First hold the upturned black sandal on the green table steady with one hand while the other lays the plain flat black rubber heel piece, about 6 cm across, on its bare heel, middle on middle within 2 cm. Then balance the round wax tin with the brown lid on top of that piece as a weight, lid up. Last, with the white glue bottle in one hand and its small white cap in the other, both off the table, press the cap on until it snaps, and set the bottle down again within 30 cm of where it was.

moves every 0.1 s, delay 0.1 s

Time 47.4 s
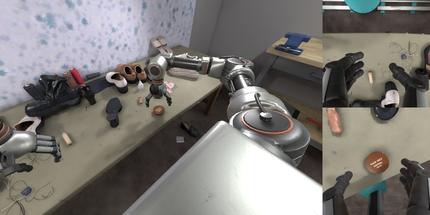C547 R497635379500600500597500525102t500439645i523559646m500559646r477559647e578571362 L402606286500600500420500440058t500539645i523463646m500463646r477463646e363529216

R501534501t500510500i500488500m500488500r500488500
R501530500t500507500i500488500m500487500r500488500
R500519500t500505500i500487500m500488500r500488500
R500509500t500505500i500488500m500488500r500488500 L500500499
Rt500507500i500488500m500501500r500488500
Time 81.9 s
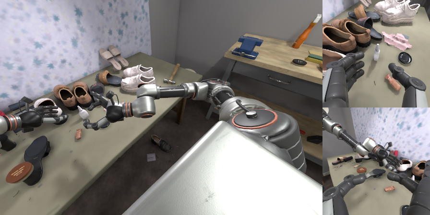C547 R428595326401502485485499599044t500468629i523602629m500530630r477603629e565594359 L373620347533559574591500459055t500538645i523465647m500465647r477465646e365543231

hold
hold
hold
hold
hold
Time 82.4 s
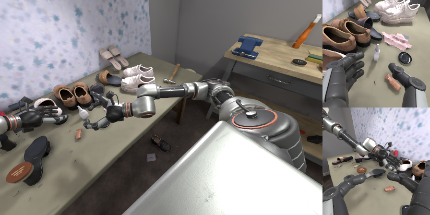C547 R428595326401502485485499599044t500468629i523602629m500530630r477603629e565594359 L373620347533559574591500459055t500538645i523465647m500465647r477465646e365543231

hold
hold
hold
hold
hold
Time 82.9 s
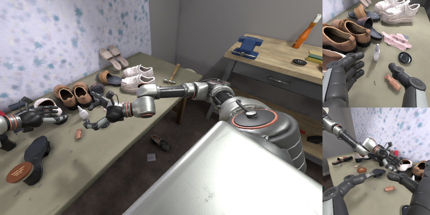C547 R428595326401502485485499599044t500468629i523602629m500530630r477603629e565594359 L374620347533559574591500459055t500538645i523465647m500465647r477465646e365543231

hold
hold
hold
hold
hold
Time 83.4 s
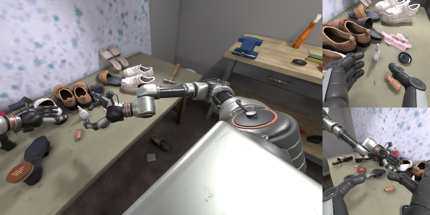C547 R428595326401502485485499599044t500468629i523602629m500530630r477603629e565594359 L374620347533559574591500459055t500538645i523465647m500465647r477465646e365543231

done
